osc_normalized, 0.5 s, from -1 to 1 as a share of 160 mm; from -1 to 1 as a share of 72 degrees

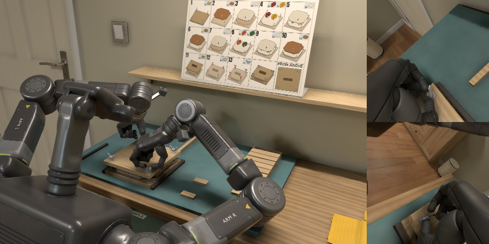R 454 7 67, -2 14 -99, -50 86 13, 7, tips 18 31 106, 18 63 108, 6 43 74, -10 40 66, -21 39 60. L 596 145 66, 13 -12 -98, -27 -96 8, 6, tips 17 -32 106, 18 -62 107, 6 -43 74, -10 -40 66, -22 -39 60. Base. Camera -238 -512 578, 80 46 -39, 49 -87 -1

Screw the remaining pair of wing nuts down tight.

[0.003, 0.002, -0.014, 0.000, 0.000, 0.000, 0.86, 0.000, 0.000, 0.000, 0.000, 0.000, 0.000, 0.000, 0.000, 0.000, 0.000, 0.000, 0.000, 0.000, 0.000, 0.000, -0.001, 0.004, -0.017, -0.002, 0.002, 0.002, 0.88, 0.000, 0.000, 0.000, 0.000, 0.000, 0.000, 0.000, 0.000, 0.000, 0.000, 0.000, 0.000, 0.000, 0.000, 0.000, 0.000, 0.000, 0.000]
